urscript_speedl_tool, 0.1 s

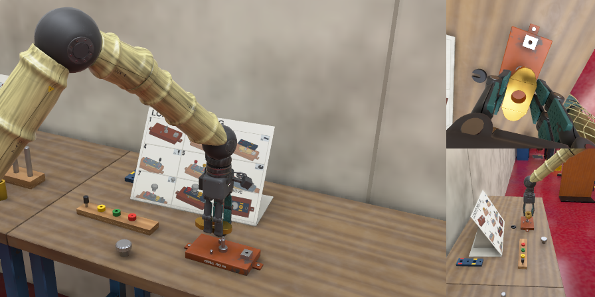R 1 766 1226, 0 100 0, -39 0 -92, 46. Base. Camera 875, 1 41 91, 100 -2 0

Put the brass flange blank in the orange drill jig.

speedl(in_tool([0.060, -0.009, 0.045, -0.08, -0.04, 0.07]), a=5)
rq_move(173)
set_base([0.000, 0.000, 0.00])
